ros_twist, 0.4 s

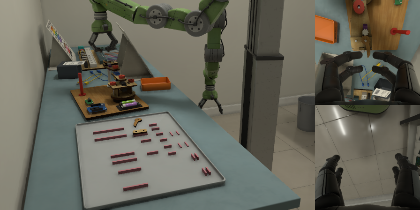R 71 -458 518, 0 0 -100, 99 13 0, 126, tips 18 -74 147, 18 74 147, -18 74 147, -18 -74 147. L 610 -4 1010, 0 0 -100, 91 42 0, 20, tips 19 18 131, 18 -18 131, -18 -18 130, -18 18 131. Base. Camera 246 1480 1314, 8 -93 -36, -100 -7 -3

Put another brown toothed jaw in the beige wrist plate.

right_twist: {linear: {x: 0.000, y: 0.000, z: 0.000}, angular: {x: 0.00, y: 0.00, z: 0.00}}
right_gripper: {position: 0.126}
right_thumb: {thumb_x: 0.000, thumb_y: 0.000, thumb_z: 0.000}
right_index: {index_x: 0.000, index_y: 0.000, index_z: 0.000}
right_middle: {middle_x: 0.000, middle_y: 0.000, middle_z: 0.000}
right_ring: {ring_x: 0.000, ring_y: 0.000, ring_z: 0.000}
left_twist: {linear: {x: -0.007, y: 0.015, z: 0.000}, angular: {x: 0.00, y: 0.00, z: 0.09}}
left_gripper: {position: 0.020}
left_thumb: {thumb_x: 0.000, thumb_y: 0.002, thumb_z: 0.000}
left_index: {index_x: 0.000, index_y: 0.000, index_z: 0.000}
left_middle: {middle_x: 0.000, middle_y: -0.003, middle_z: 0.000}
left_ring: {ring_x: 0.000, ring_y: 0.003, ring_z: 0.000}
cmd_vel: {linear: {x: 0.000, y: 0.000}, angular: {z: 0.000}}
